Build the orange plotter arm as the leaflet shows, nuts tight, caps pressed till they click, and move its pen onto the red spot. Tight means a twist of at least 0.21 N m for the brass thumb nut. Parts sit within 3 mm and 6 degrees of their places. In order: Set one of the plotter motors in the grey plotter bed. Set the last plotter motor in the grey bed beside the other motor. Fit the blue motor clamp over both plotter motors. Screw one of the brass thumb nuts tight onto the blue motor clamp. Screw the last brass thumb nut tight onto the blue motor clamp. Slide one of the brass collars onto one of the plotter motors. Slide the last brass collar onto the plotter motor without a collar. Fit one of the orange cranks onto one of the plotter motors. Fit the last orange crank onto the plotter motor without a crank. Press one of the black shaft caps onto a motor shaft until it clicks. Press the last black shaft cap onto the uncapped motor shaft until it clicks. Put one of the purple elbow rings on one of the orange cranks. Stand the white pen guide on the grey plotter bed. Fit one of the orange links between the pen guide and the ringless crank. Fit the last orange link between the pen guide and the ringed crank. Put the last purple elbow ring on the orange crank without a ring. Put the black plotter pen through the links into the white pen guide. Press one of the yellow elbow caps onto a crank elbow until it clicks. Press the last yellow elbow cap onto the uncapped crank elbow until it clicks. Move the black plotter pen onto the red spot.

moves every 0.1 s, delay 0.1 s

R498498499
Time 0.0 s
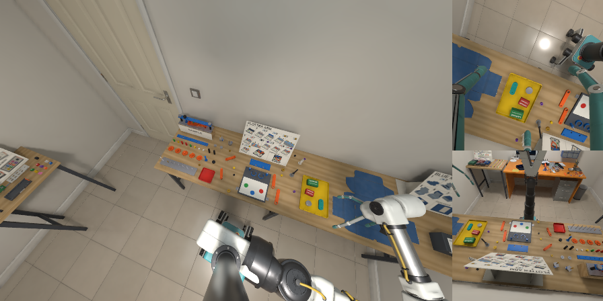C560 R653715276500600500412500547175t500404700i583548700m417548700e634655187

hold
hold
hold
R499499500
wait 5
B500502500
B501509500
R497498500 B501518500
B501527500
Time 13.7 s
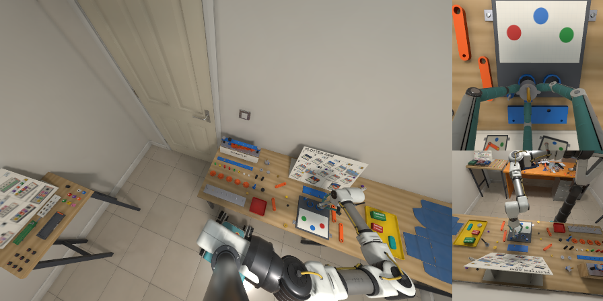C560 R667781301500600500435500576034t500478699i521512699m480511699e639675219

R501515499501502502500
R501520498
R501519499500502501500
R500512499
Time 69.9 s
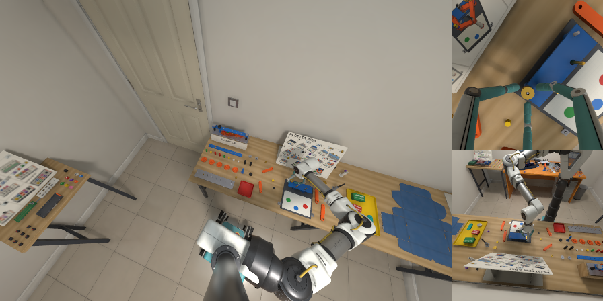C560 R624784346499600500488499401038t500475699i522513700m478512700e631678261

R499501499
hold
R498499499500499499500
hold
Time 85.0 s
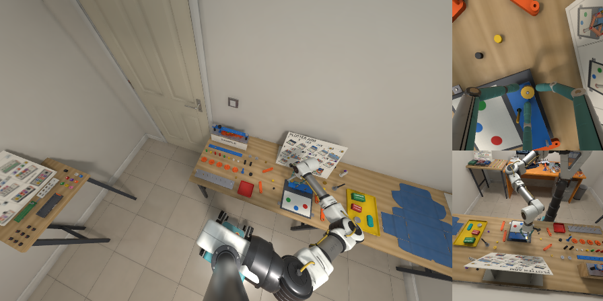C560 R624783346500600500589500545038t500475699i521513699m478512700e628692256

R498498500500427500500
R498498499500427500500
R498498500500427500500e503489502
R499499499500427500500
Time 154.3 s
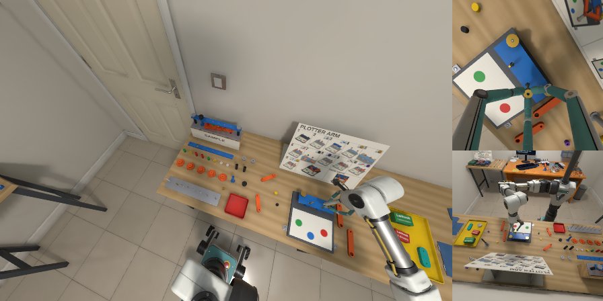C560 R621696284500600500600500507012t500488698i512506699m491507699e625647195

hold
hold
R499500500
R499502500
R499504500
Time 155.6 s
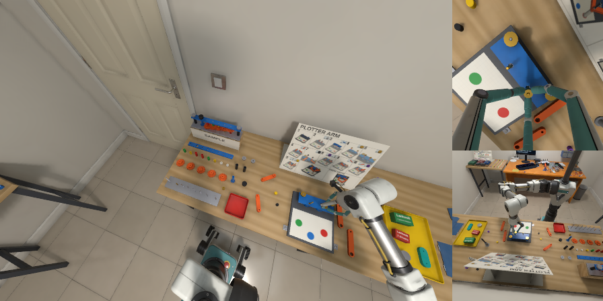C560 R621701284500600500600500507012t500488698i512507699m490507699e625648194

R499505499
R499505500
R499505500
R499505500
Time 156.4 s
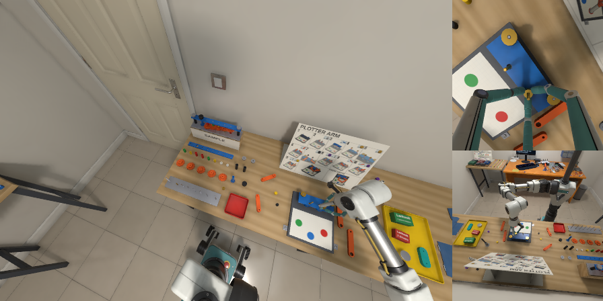C560 R621705284500600500600500507012t500488699i511507699m490506699e626650193

hold
hold
hold
hold
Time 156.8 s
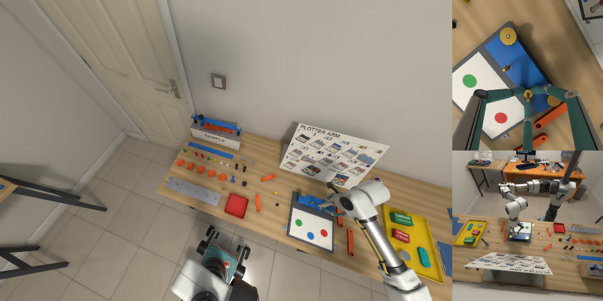C560 R621706284500600500600500507012t500488699i511507699m490506699e626650193

Rt501507497i486493494m512495495
Rt500502499i495498498m504498498
Rt500499500i501500500m499500500
R499498499t500499500i501501500m499501500
Rt500498500i502501500m499501500
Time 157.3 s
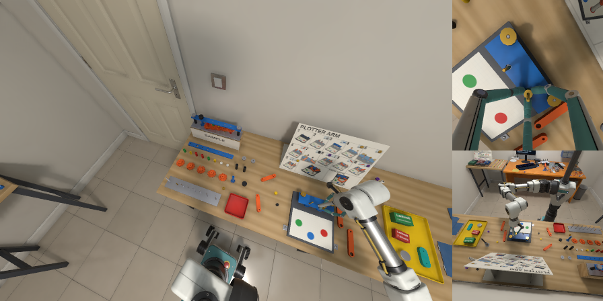C560 R621706284500600500600500507016t500486699i513508699m488507699e626650193

Rt500498500i502501500m498502500
Rt500495500i505503500m495503500
Rt500495500m495503500
Rt500496501
Rt500498501
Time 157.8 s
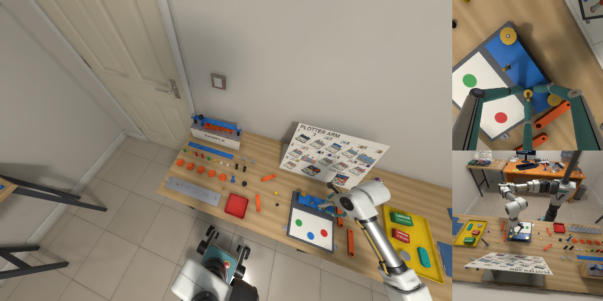C560 R621706284500600500600500507027t500481699i518511699m483510699e626650193

R498492500m499500501
R497481500500499500500
R492465501500495500500e499487507
R485451503500490500500e498482512
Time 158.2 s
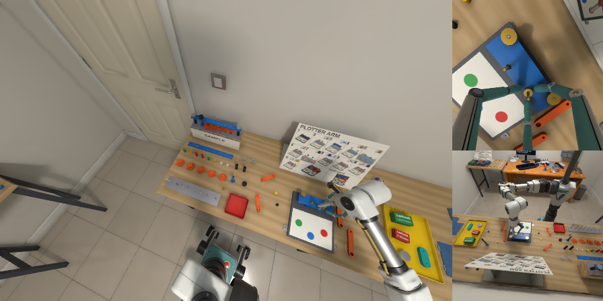C560 R621705284500600500600500507029t500480700i518511699m482510700e626650194

R470445506500482500500e497478518
R451448510500475500500e496479525
R435460513499470500500e494474529
R423476516499468500500e493476532
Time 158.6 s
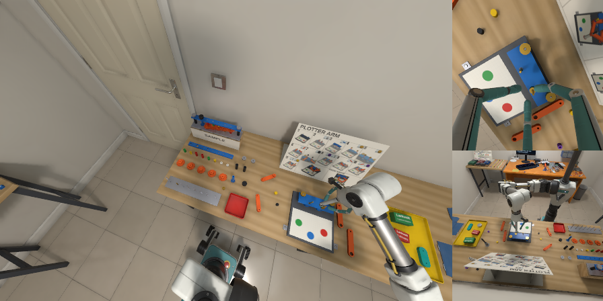C560 R614689286500600500597500524029t500480700i518511699m482510700e625643199

R416489517499468500500e491480538
R413497517500468500500
R413500518500467501500
R413500518500467501500
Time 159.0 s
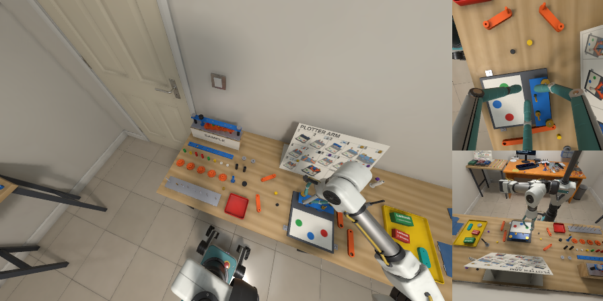C560 R588683291501600500583499556029t500480700i518511699m482510700e622636210

R413501518500467501500
R413502518500467501500e476492556
R413502517500467501500
R412502517500467501500
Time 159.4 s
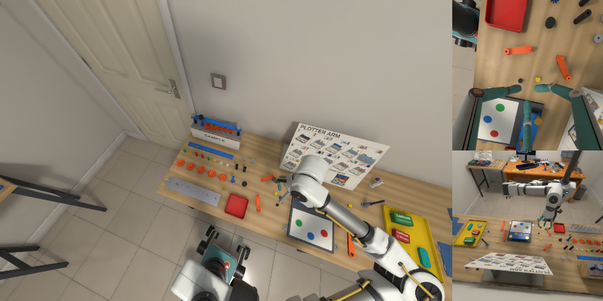C560 R557684298501600500552500585029t500480700i518511699m482510700e613632233

R412502517500467501500
R413501518500467501500
R413502518500467501500
R413503518500468501500e447499555
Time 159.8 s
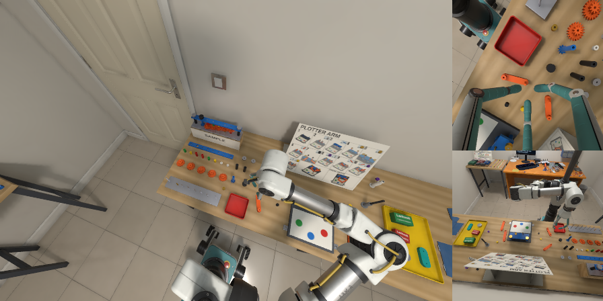C560 R533685303501600500522500597029t500480700i518511699m482510700e603631249

R417513517500468501500
R423527515501467500500
R436541512501467500500
R453550509501467501500
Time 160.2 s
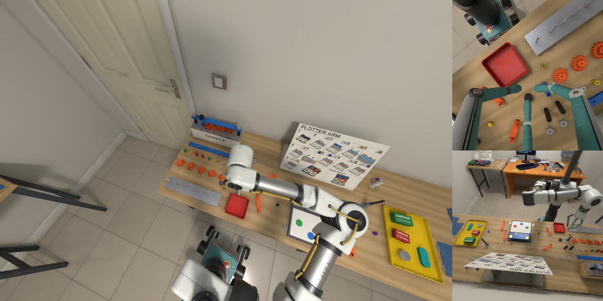C560 R507689308501600499486501599029t500480700i518511699m482510700e586631267

R470550505501471501500
R482543502501476501500
R490531500501483501500
hold
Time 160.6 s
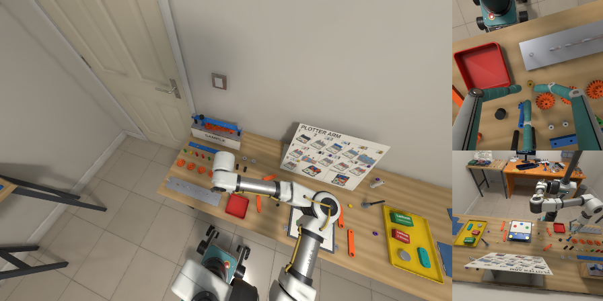C560 R495704310500600500454500589029t500480700i518511699m482510700e578642274

R497507500500496500500
hold
hold
hold
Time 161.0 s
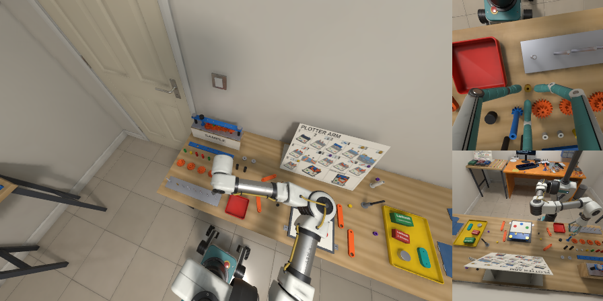C560 R493709311500600500447500585029t500480700i518511699m482510700e577645275

R499505500
R500511501
R500517502
R500520502
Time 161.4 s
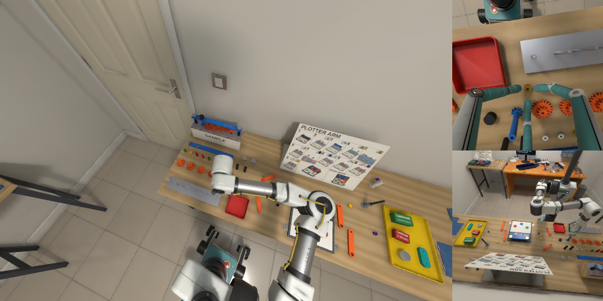C560 R494711311500600500447500585029t500480700i518511699m482510700e577647275

R499518501
R499515500e502507499
hold
hold
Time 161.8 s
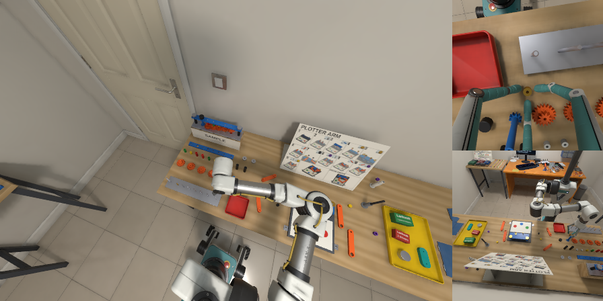C560 R494716311500600500447500585029t500480700i518511699m482510700e577649275

R499501500
hold
hold
hold
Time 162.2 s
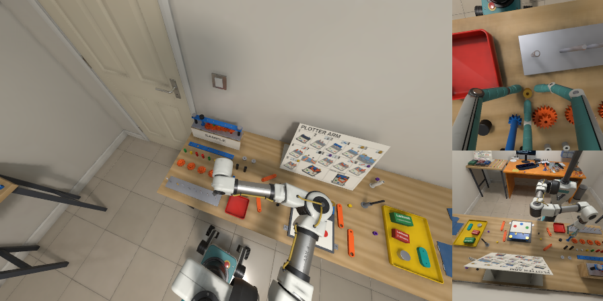C560 R494718312500600500447500585029t500480700i518511699m482510700e578649275

Rt500505500i497498501m505497500
hold
Rt500505500i496497501m505497500
Rt500505500i495497500m505497500
Rt500505500i495497500m505497500
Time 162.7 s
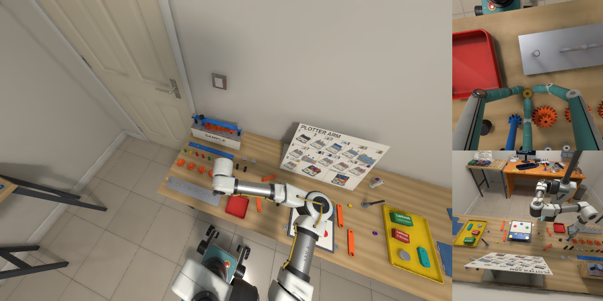C560 R494718312500600500447500585019t500485700i515509700m487507700e578649275

Rt500505500i495497500m505497500
Rt500503499i495497498m505497498
Rt500508497i489493495m512493495
Rt500513494i483490492m518489491
Rt500515494i482490492m519489491
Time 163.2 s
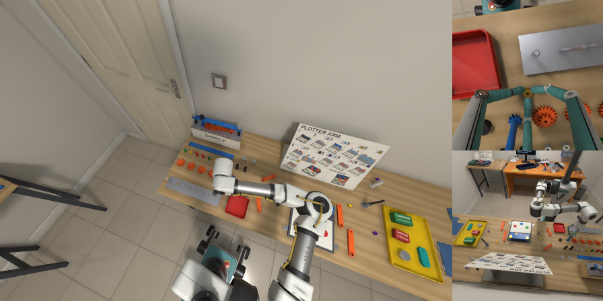C560 R494718312500600500447500585013t500488700i512507700m489506700e578649275

Rt500514495
Rm518489492
R499497500t500512496
R500486499i482491493
R501472499
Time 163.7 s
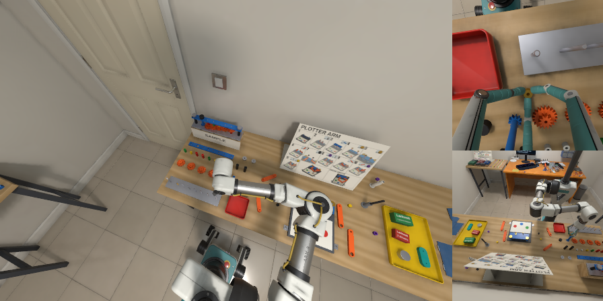C560 R494718312500600500447500585012t500489699i511506699m489506700e578649275

R504453499
R509440498
R522432496500499500500
R538434492i482496494m519488492e527458474
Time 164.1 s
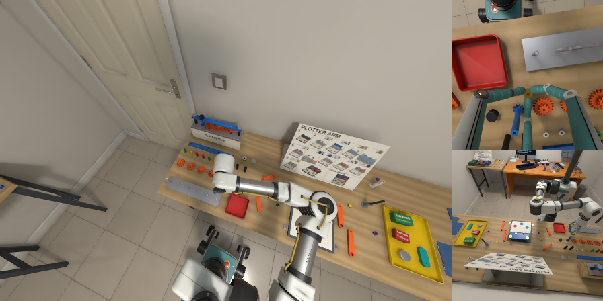C560 R495706312500600500447500585012t500489699i511504699m489507700e578643274

R557449488500498500500e542462461
R573468486i482498494m518486491e554476451
R582485484499498500500
R587496484
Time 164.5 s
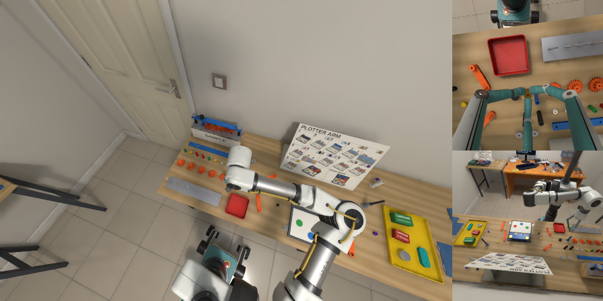C560 R512688309500600501445499584011t500490699i510504699m488507700e590631263

R588500484
R587502483500499499500i485495494m523489490
R588502483500499499500e543505435
R588503483500498499500e537502434
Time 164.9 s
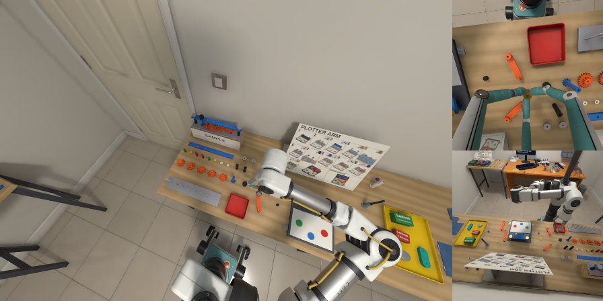C560 R540687304499600500444499583012t500490698i508507699m485505700e608635245

R588502484m524490490e531502436
R587502483
R587503484499499499500
R586503484499498499500t499509497i485495494m524490490
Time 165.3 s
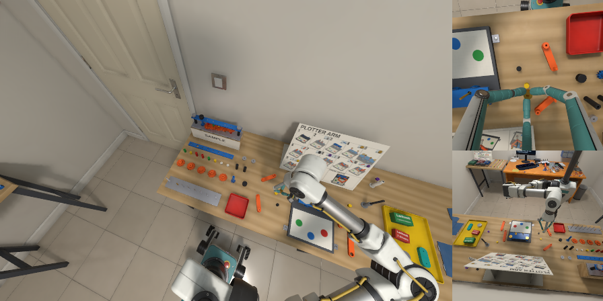C560 R568689299499600501443499582011t500491698i508507699m486506700e619636224

R580502485
R570501486e509510466
R556501488500499499500e506507474
R542500491t499508498e504505481
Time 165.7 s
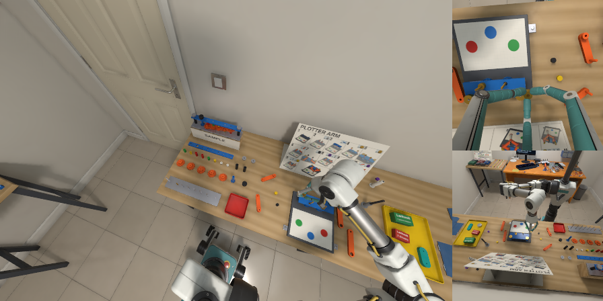C560 R595690295499600500441499581011t500491698i509507699m486507700e623641210

R525500495e502503490
Rt499508498i485496495m524490490
Rt499508497
hold
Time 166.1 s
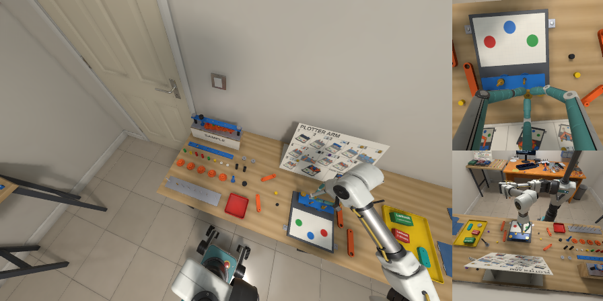C560 R606691293499600500441500581012t500490699i509507699m486507700e624642206

hold
R499505494500500499500
R499511488
R500515487
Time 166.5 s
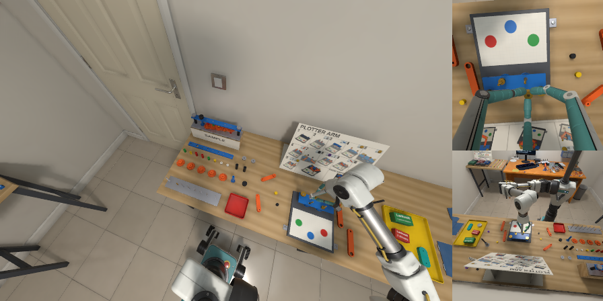C560 R606691292500600500441500581012t500491698i509507699m487508700e624643204

R500515490
R499511495t499507497i484497494m524488489
hold
Rt499507497
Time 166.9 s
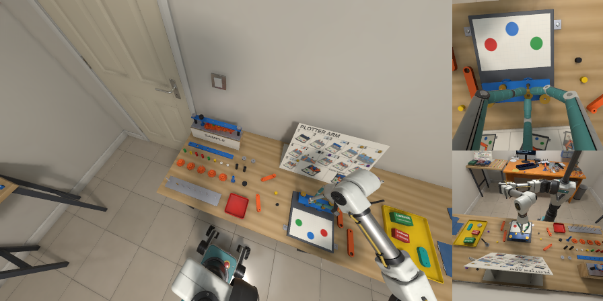C560 R607696289500600500441500581012t500491698i509507699m487508700e625644202

Rt499507498
hold
hold
R499500500
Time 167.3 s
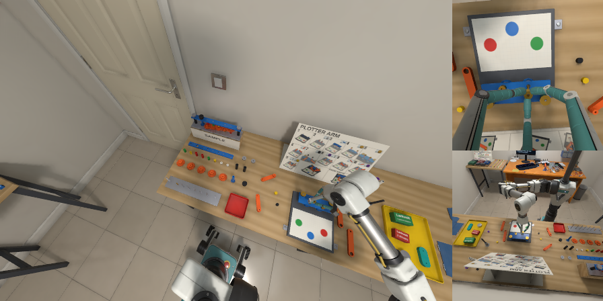C560 R607697289500600500441500581012t500490698i509507699m487507700e625645202

R499502500
R499504500
R499505499
R498505499
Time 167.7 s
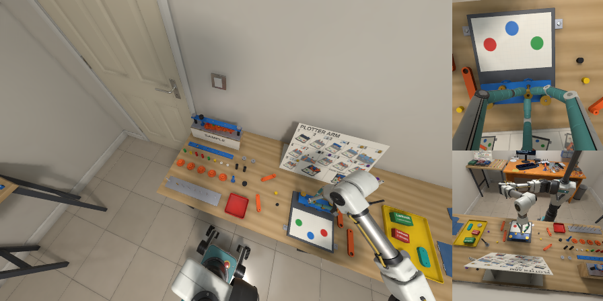C560 R607697289500600500441500581012t500490698i509507699m487507700e625645202

R499506500
R499506500
R499506500
R499505500
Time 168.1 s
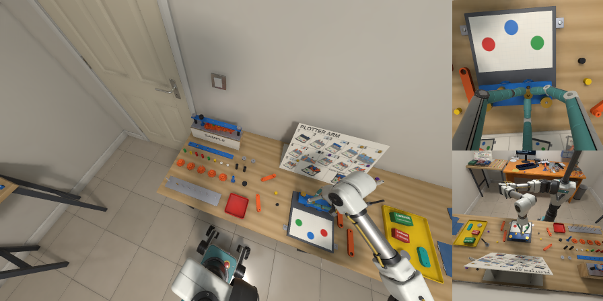C560 R607700289500600500441500581012t500490698i509507699m487507700e625646201

R499505500
R499505500t499507498m525490490
R499506500
R499506500
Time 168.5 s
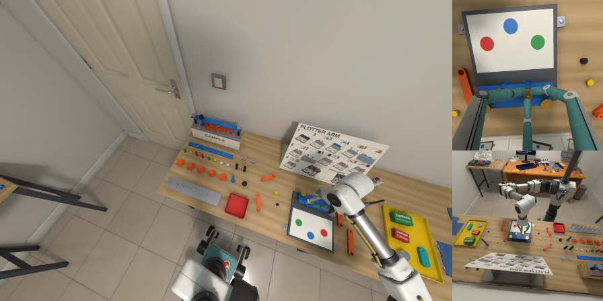C560 R607702289500600500441500581012t500490698i510507699m487507700e625647201

R498506500
R498505500t499507497m524488489
R498505500
R499505499
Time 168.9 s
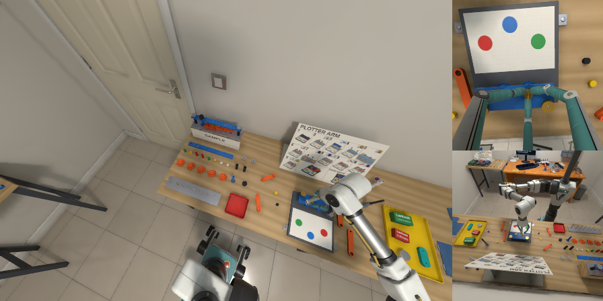C560 R607704289500600500441500581012t500490698i510506699m488508700e625648201

R499506499
R499505499
hold
hold
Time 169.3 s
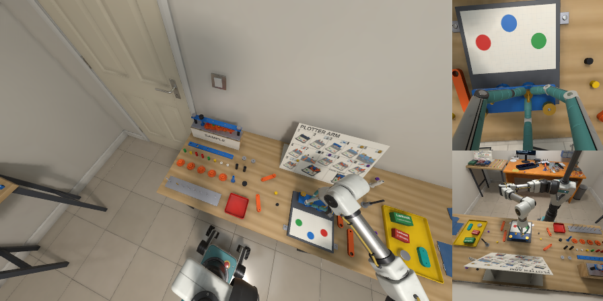C560 R607706289500600500441500581012t500490698i510506699m488508700e625649200

hold
Rt499504499i492499497m512494495
R498499500t500501500i500500501m500500501
Rt500499500i501501500m499500500
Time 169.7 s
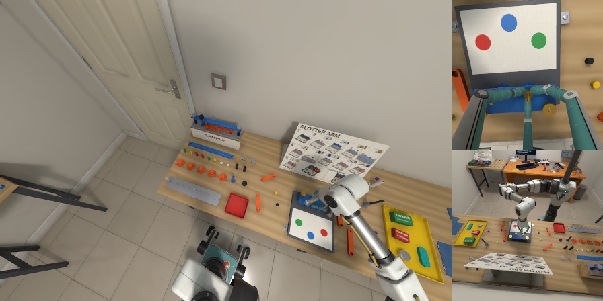C560 R607706289500600500441500581012t500490698i510506699m488508700e626649200

Rt500498500i501501500m499501500
Rt500498500i501501500m499501500
Rt500497500i502502500m498501500
Rt500493500i505503500m495503500
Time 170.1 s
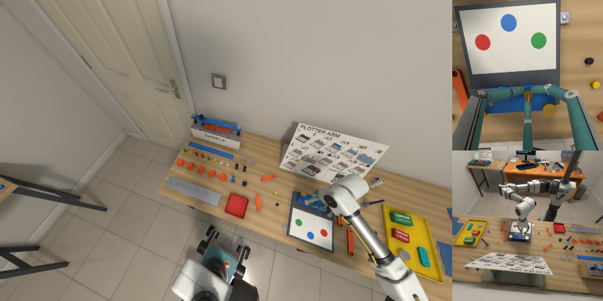C560 R607706289500600500441500581017t500487698i512507699m486509700e625649200

Rt500494501i505503500m494503500
Rt500495501i504502500
R498492500t500495501i504502500m495503500
R496481502t500490500i508504500m490505499
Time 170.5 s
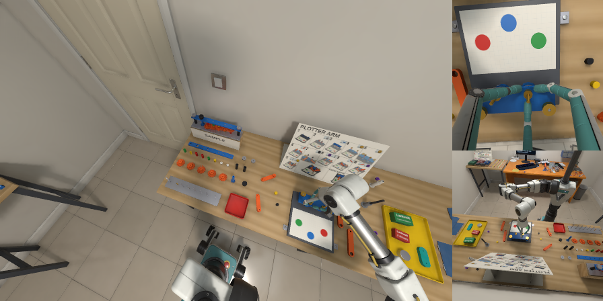C560 R607706289500600500441500581031t500479699i518511699m480512700e625649201

R489469508501502499500t500486500i512507500m488507499
R479459516501504499500t500488500i511506500m491505500e495481524
R465462528500506500500e492478537
R452473540500508500500
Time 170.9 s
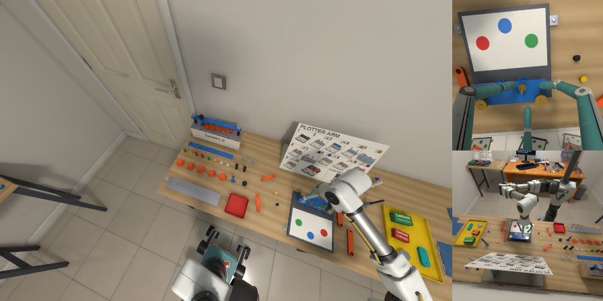C560 R603697292501600501443500582058t500465699i530517700m469518699e625646204

R441488548500509500500
R436501553500510500500
R434508553500510500500
R434513553500510500500e472500564
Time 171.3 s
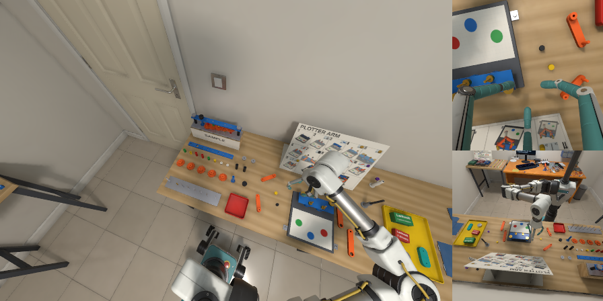C560 R585693307501600500451500587060t500464700i531518699m468518699e620640222

R438517549501510500500e471501558
R445520544501510500500e472504550
R456521535501509500500e476506539
R468521525501507500500
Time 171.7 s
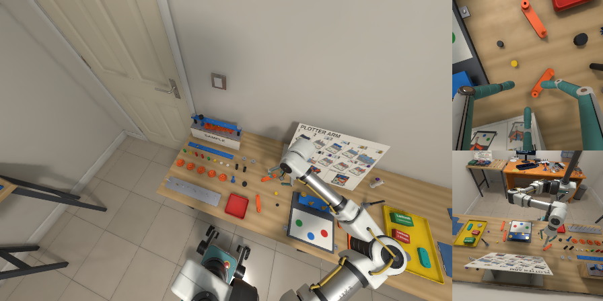C560 R566699322501600499462501592060t500464700i531518699m468518699e610640241

R480516516
R489510508
R495504503501501501500
hold
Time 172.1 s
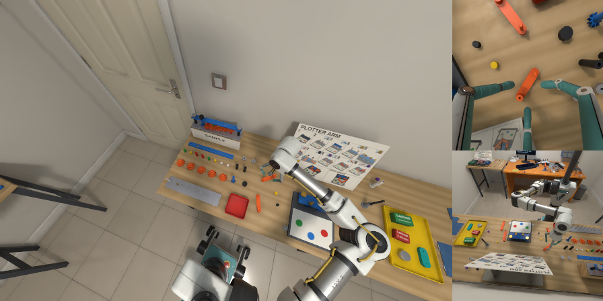C560 R560704328501600500466501594060t500464700i531518699m468518699e606642249

hold
hold
R499507500
R499516501500501500500
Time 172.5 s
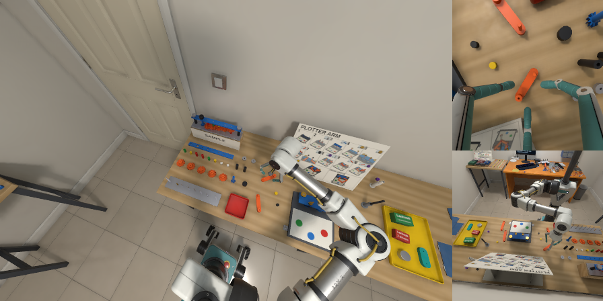C560 R560705328500600500467500594060t500464700i531518699m468518699e606642249

R499526501
R498530500
R498528499
R499522499
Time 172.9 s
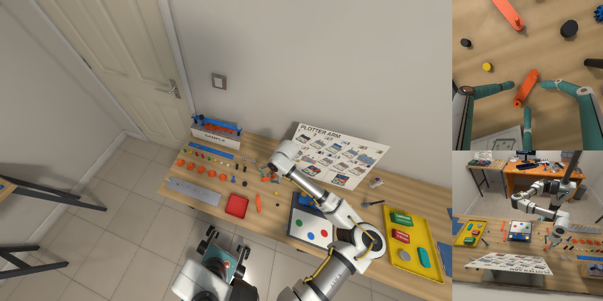C560 R560713329500600500467500594060t500464700i531518699m468518699e606646249

R499513499
R499506500
hold
hold
